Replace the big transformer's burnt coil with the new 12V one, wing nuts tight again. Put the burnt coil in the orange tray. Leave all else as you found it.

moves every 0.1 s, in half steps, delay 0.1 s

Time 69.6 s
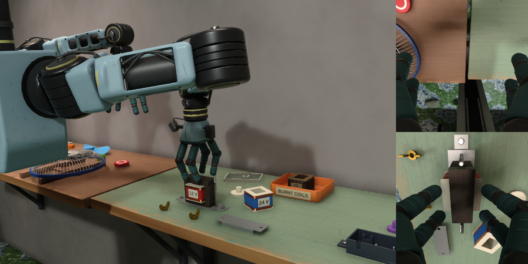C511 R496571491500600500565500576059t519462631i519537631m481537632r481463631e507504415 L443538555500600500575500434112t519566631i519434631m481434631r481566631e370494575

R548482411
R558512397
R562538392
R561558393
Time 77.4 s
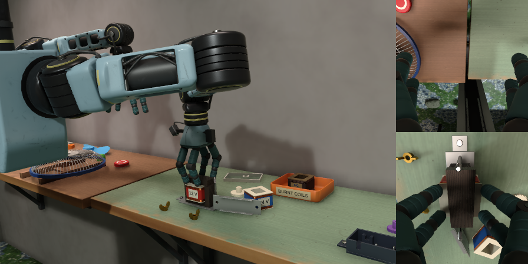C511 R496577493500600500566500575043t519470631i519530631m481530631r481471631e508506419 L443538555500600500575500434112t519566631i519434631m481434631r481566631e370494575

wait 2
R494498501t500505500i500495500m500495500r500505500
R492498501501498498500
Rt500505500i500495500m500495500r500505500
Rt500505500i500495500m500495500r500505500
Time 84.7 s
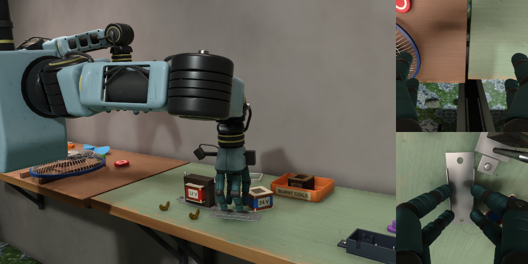C511 R515586469500600500538500593032t519475632i519523632m481524632r481476632e499514396 L443538555500600500575500434112t519566631i519434631m481434631r481566631e370494575

R500506497
R498504496
R498502496
R497502498
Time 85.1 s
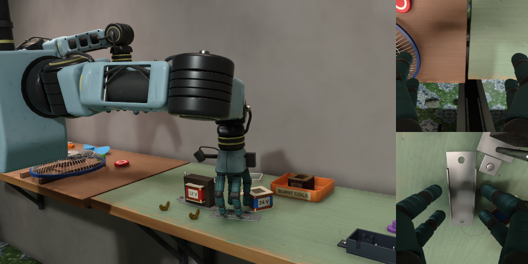C511 R515587469500600500537500593045t519469631i519530631m481531632r481470632e499514396 L443538555500600500575500434112t519566631i519434631m481434631r481566631e370494575

R498504499
R497504500
R497508500
R497512500
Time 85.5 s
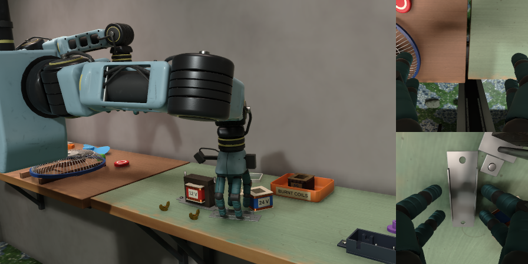C511 R515588469500600500537500593045t519469631i519530631m481531632r481469632e499514396 L443538555500600500575500434112t519566631i519434631m481434631r481566631e370494575

R498516499
R498514499
hold
R497502500
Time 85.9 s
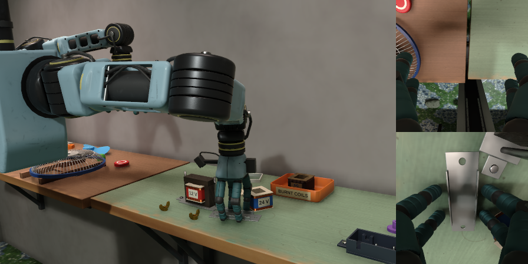C511 R515591469500600500537500593045t519469631i519530631m481531632r481469632e499514397 L443538555500600500575500434112t519566631i519434631m481434631r481566631e370494575

Ri500501500
hold
Rt500500499m500501499r500499499
Rt500506500i500495500m500494500r500506500
Rt500505500m500495500
Rt500505500i500495500m500495500r500505500
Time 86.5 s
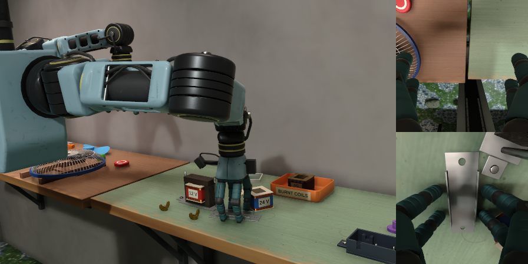C511 R515591469500600500537500593041t519472631i519529631m481528631r481472631e500514397 L443538555500600500575500434112t519566631i519434631m481434631r481566631e370494575

Rt500505500i500495500m500495500r500506500
Rt500505500i500494500m500495500r500506500
Rt500505500m500495500
Rt500501500i500499500m500499500r500502500
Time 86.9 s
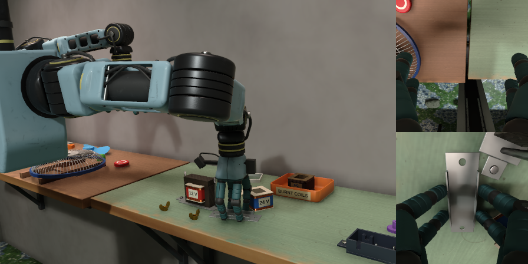C511 R515591469500600500537500593033t519476632i519526632m481525632r481475632e500514397 L443538555500600500575500434112t519566631i519434631m481434631r481566631e370494575

R497500500t500505498i500491497m500491497r500509497
Rt500510497i500484495m500483495r500517495
Rt500514495i500479492m500478492r500522492
hold
Ri500480494
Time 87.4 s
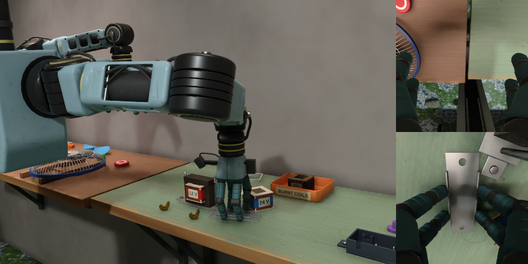C511 R515591469500600500537500593030t519478631i519524631m481524631r481477631e500514397 L443538555500600500575500434112t519566631i519434631m481434631r481566631e370494575

R498498499r500520493 Lt500494500i500506500m500506500r500494500
R498494499 L497496500t500488500i500512500m500512500r500488500
R498490499 L497490500t500488500i500512500m500512500r500488500
R500484497 L497484500t500489500i500511500m500511500r500489500
R498480496 L496480499t500489500i500511500m500511500r500489500
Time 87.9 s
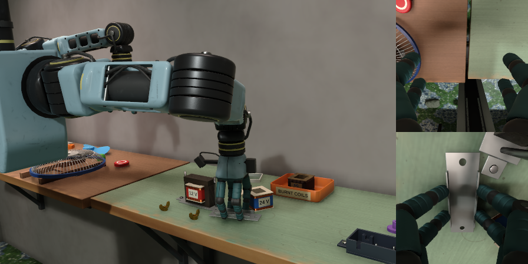C511 R515590469500600500537500593031t519478631i519524631m481524631r481477631e499514396 L443537555500600500575500434091t519553631i519446631m481446631r481554631e370493574

R498476496 L496478499t500489500i500511500m500511500r500489500
R500476497 L497478498t500489500i500511500m500511500r500489500
R498482499 L498484499t500489500i500511500m500511500r500489500
R498490499 Lt500489500i500511500m500511500r500489500
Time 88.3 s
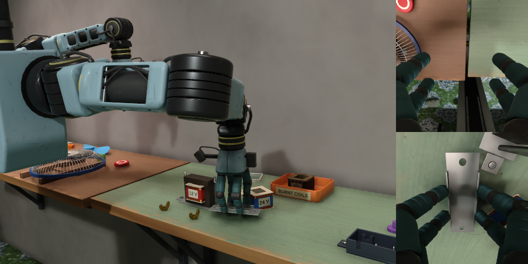C511 R516586468500600500537500593031t519478631i519524631m481524631r481477631e499514395 L443533555500600500575500434066t519540631i519458631m481458631r481542631e370492574

Lt500488500i500511500m500511500r500489500
Lt500488500i500512500m500512500r500488500
Lt500493500i500512500m500512500r500488500
Lt500494500i500505500m500505500r500495500
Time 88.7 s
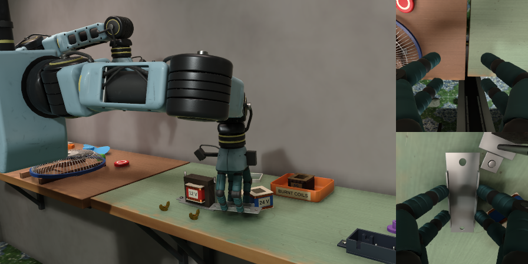C511 R516586468500600500537500593031t519478631i519524631m481524631r481477631e498514395 L443533555500600500575500434040t519527631i519470632m481470632r481530632e370492574

Lt500496500i500506500m500506500r500494500
L494498501t500495499i500506499m500506499r500494499
L493498500t500489497i500517495m500517495r500483495
Lt500500499i500502500m500502500r500498500
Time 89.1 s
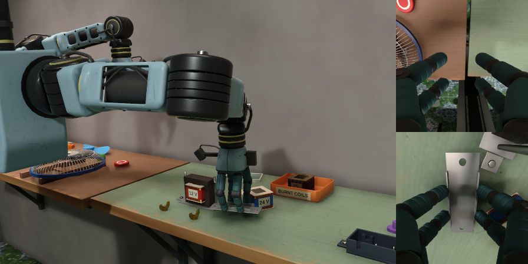C511 R516586468500600500537500593031t519478631i519524631m481524631r481477631e499514395 L443533555500600500575500434026t519521631i519478631m481478631r481522631e370492574

Lt500502500
Li500494502m500494502r500506502
hold
Lt500501501
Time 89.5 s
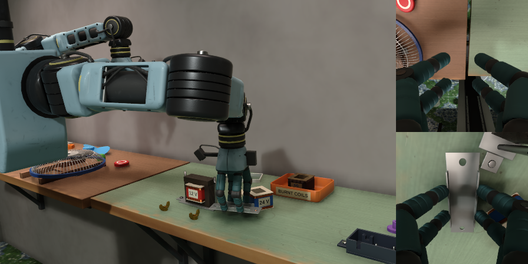C511 R516586468500600500537500593031t519478631i519524631m481524631r481477631e499514395 L442533555500600500575500434029t519522630i519478631m481478631r481522631e369492574

R497490500
R497478500
R497460500504500505500
R498444499506500512500
R497432500509500521500
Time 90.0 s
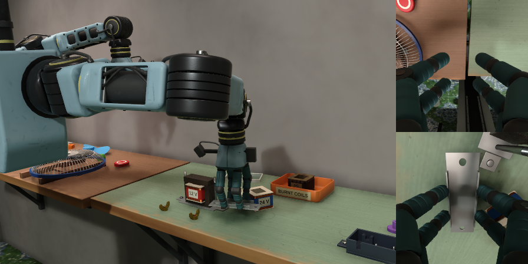C511 R515582468499600501537500593031t519478631i519524631m481524631r481477631e498514394 L442533555500600500575500434029t519523631i519477631m481477631r481523631e370492574

R496424502511498530500
R490418510513496536500
R485416518516494543500
R476418527518494547500
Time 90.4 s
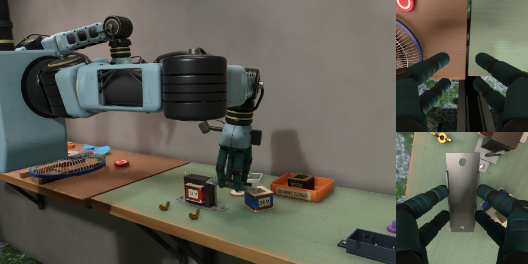C511 R514569469481598507536500593031t519478631i519524631m481524631r481477631e497513394 L442533555500600500575500434029t519523631i519477631m481477631r481523631e370492574

R470424535519492553500
R463434542520490555500 L499500494501498498500
R458446549519488560500 L505498486501494498500
R455464554519486563500 L511498474500488500500
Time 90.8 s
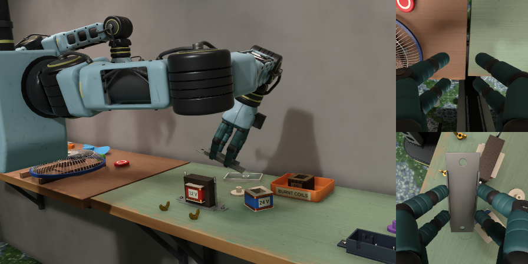C511 R509556475451586516531500595031t519478631i519524631m481524631r481477631e501511399 L442533554500600500576500435029t519523631i519477631m481477631r481523631e370492574

R452482557518486564500e528496561 L519498462498484499500
R448496559518486564500e529502567 L525498454498480499500
R445502561517488563500e527506573 L529498445500476500500
R441506563515488562500 L531498439500474500500
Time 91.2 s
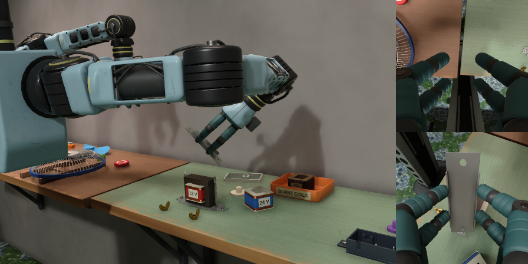C511 R500552485421559518523500597031t519478631i519524631m481524631r481477631e506511410 L446533548500600500582500443029t519523631i519477631m481477631r481523631e376490571

R439506565512486560500 L535498434500472500500
R439506565510486556500e516548585 L537498431498470499500
R439504565509488550500e507574573 L538498429498468499500
R439504562507490546500e499588568 L539498427498468499500
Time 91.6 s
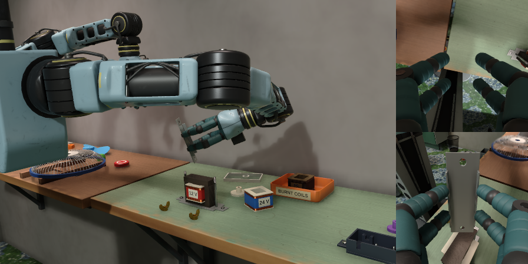C511 R490552497405527514514500599031t519478631i519524631m481524631r481477631e509518425 L453533537500600500591500458029t519523631i519477631m481477631r481523631e385488566

R441504559504490540500e489592561 L538498426501468498500
R444504556502492531500e486580558 L536498428500470500500
R446502552502494521500e484564550 L535498434498472499500
R451500549501496513500e484546543 L533496440498474499500
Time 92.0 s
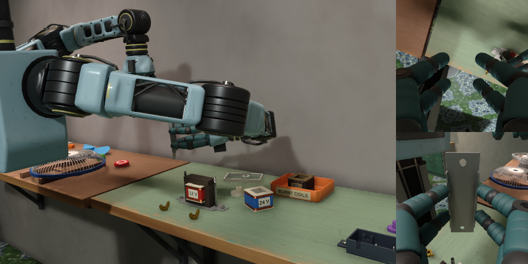C511 R480552507400504508508500600031t519478631i519524631m481524631r481477631e507532434 L460532524499600500597501476029t519523631i519477631m481477631r481523631e394485558

R457500543e486536534 L529496445500476497500
R462500537e488528528 L523498453500480497500
R469498530e489524522 L519500459500484497500
R476498520 L511500471500488500500
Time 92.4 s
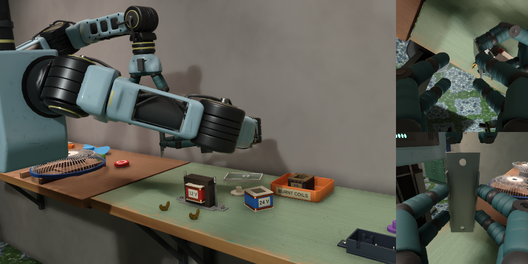C511 R473553514400500506506500600031t519478631i519524631m481524631r481477631e505537440 L466532515500600500599500489029t519523631i519477631m481477631r481523631e400484552

hold
R492500504 L499498494
Rt500512497i500480493
R497498500
